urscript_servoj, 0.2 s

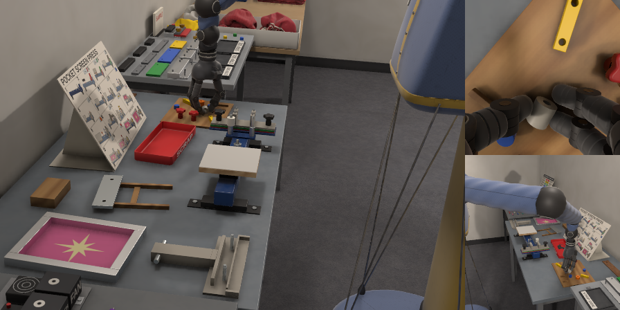R joints 91 44 -116 98 -65 -3 107, 751 -318 31, 0 0 -100, 82 58 0, 17, tips 0 -21 177, 15 19 178, -15 18 179. Torso joints 782. Base. Camera 475 1714 801, 8 -90 -42, -99 -11 5
servoj([1.5883, 0.7747, -2.0312, 1.7045, -1.1267, -0.0483, 1.8722])
rq_move(226)
set_thumb([0.000, -0.021, 0.177])
set_index([0.015, 0.019, 0.178])
set_middle([-0.015, 0.018, 0.179])
set_torso([0.782])
set_base([0.000, 0.000, 0.0000])

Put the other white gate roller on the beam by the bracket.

servoj([1.5853, 0.7765, -2.0313, 1.7049, -1.1193, -0.0526, 1.8699])
rq_move(229)
set_thumb([0.000, -0.021, 0.176])
set_index([0.015, 0.014, 0.178])
set_middle([-0.015, 0.019, 0.178])
set_base([0.000, 0.000, 0.0001])
